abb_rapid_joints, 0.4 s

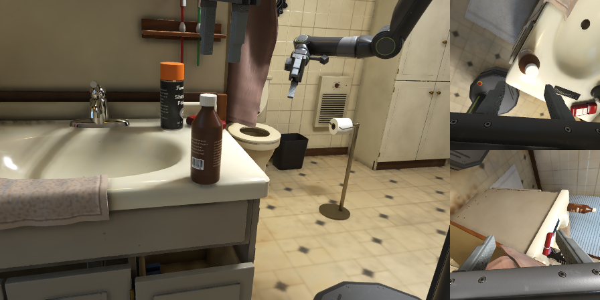R joints 18 17 68 71 -99 -17, 472 -183 948, -16 80 -58, -22 55 81, 92. L joints -2 64 113 66 -93 -89, 387 463 1086, 7 -4 -100, 94 -33 8, 59. Torso joints 916. Camera 94 959 1124, 45 -82 -34, -87 -50 6
T_ROB_R: MoveAbsJ [18.1,17.5,68.4,70.7,-98.6,-16.5], vmax, fine, tool0;
T_ROB_R: g_MoveTo 92.0;
T_ROB_L: MoveAbsJ [-2.0,64.5,112.6,66.1,-93.2,-89.4], vmax, fine, tool0;
T_ROB_L: g_MoveTo 59.5;
Set_torso [915.6];

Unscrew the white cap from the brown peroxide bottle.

T_ROB_R: MoveAbsJ [10.6,7.7,59.7,81.3,-87.3,-33.0], vmax, fine, tool0;
T_ROB_L: MoveAbsJ [3.6,56.4,108.1,58.9,-102.1,-132.9], vmax, fine, tool0;
